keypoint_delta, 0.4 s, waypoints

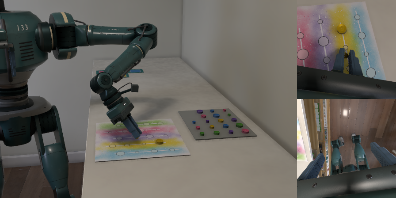R -446 229 880, 0 100 0, -90 0 -44, 110. L -41 468 1000, 56 81 -15, -25 0 -97, 12. Base. Camera 510, 0 33 95, 100 0 0

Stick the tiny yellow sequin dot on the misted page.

L524516496501500504499500496
